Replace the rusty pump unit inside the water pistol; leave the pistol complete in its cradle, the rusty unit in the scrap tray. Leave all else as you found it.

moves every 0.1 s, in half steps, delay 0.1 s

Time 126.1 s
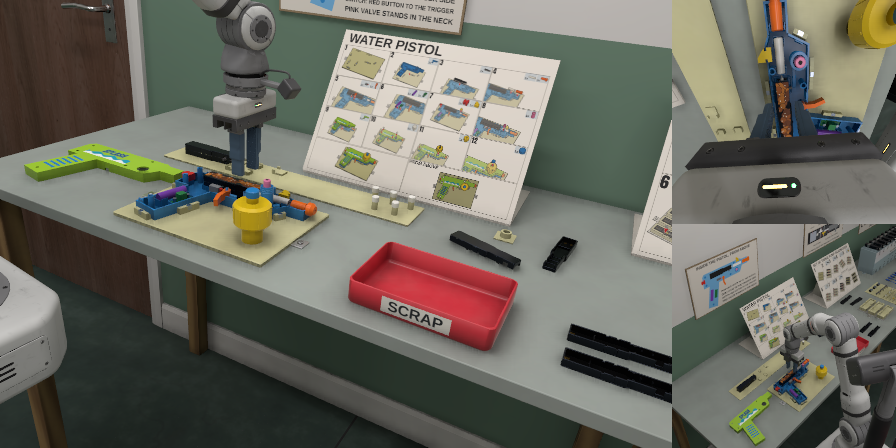C526 R469587468500600500454500411031e418471416

R500530500
R500538500
R500532500
R500520500
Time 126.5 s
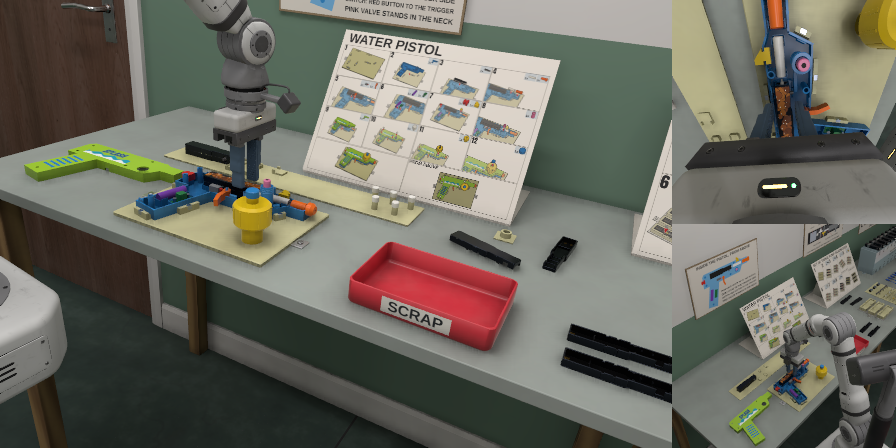C526 R469594468500600500454500411031e421473419

hold
hold
R500500500500500500469
R500500500
hold
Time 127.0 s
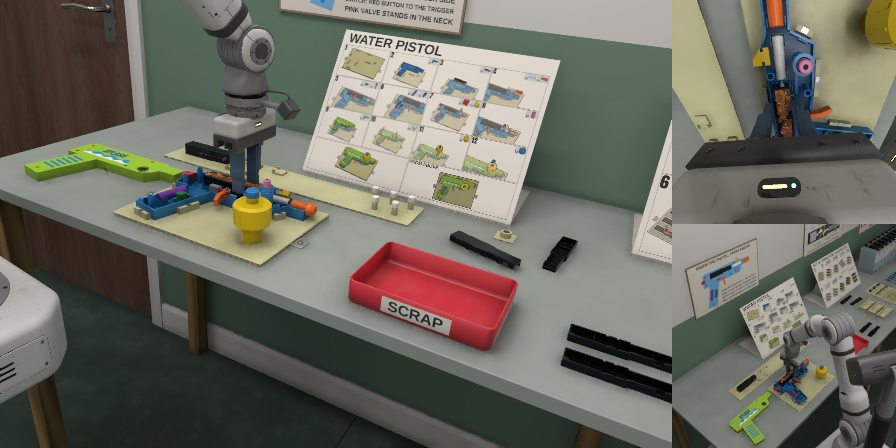C526 R469595468500600500454500411022e421474420

hold
hold
hold
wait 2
R500484500
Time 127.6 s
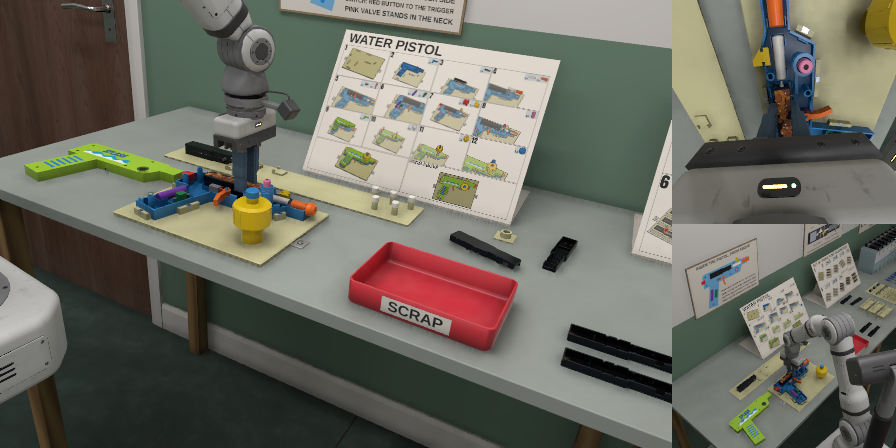C526 R469595468500600500454500411019e421474420

R500466500
R501444498
R505430496
R521428482
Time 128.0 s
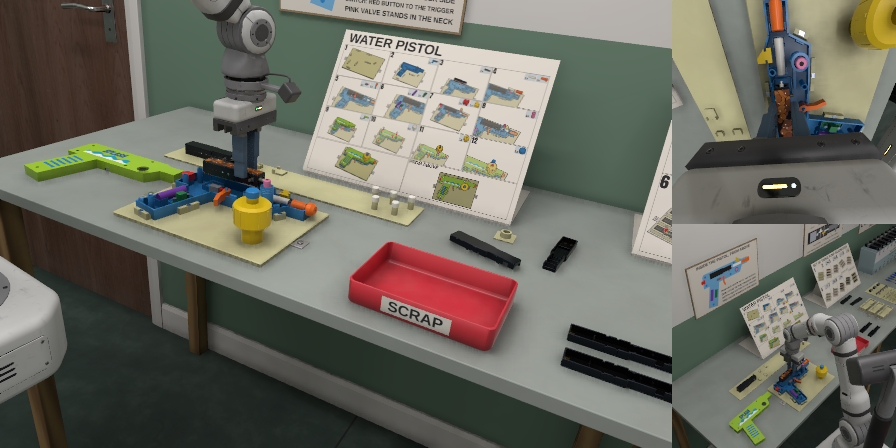C526 R470584468500600500454500411019e417471415

R543442462
R563468445
R576492434
R579502429
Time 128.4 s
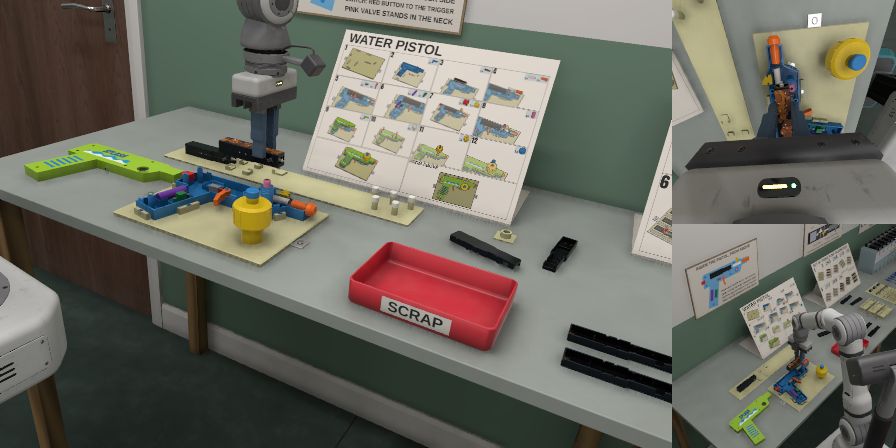C526 R482576457499600500454500411019e419470409

R582502428
R582502428
R581504430
R579504429
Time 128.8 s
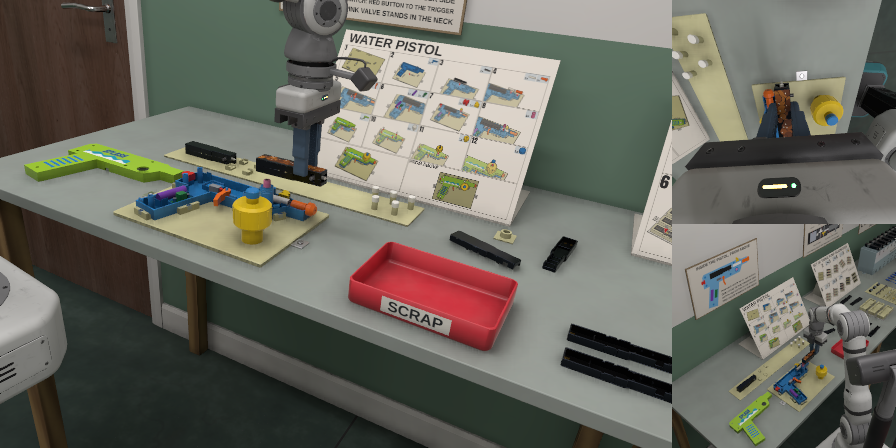C526 R502577440499600500454500411019e428472406

R581502430
R582502428
R581504430
R579504429
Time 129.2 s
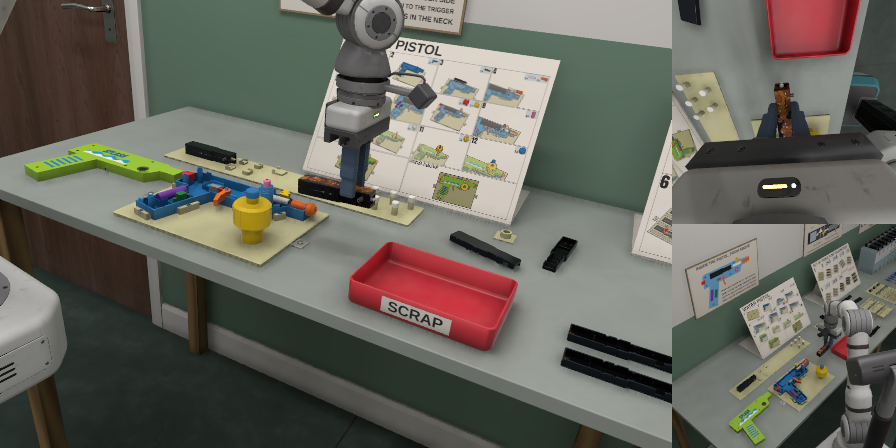C526 R517577427499600500454500411019e438477402

R581502430
R582502428
R581502430
R581506430
